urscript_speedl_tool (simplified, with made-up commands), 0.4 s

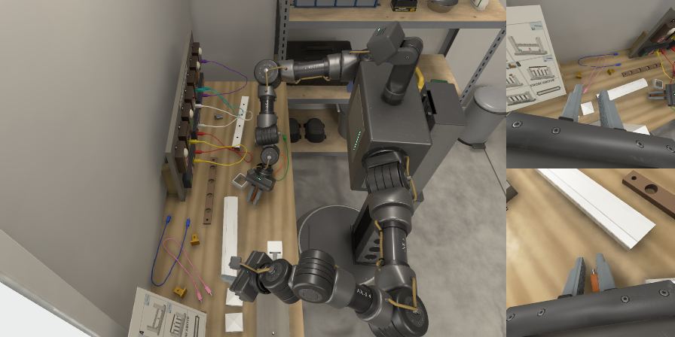R -6 1289 770, -34 77 -54, -85 0 53, 19. L -62 925 339, -61 71 35, 50 0 87, 26. Base. Camera 2101, 0 81 59, 100 0 0

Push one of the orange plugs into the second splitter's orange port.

right: speedl(in_tool([-0.043, 0.000, 0.002, 0.00, 0.00, 0.00]), a=5)
right: rq_move(212)
left: speedl(in_tool([0.000, 0.000, 0.000, 0.00, 0.00, 0.00]), a=5)
left: rq_move(194)
set_base([0.000, 0.000, 0.000])
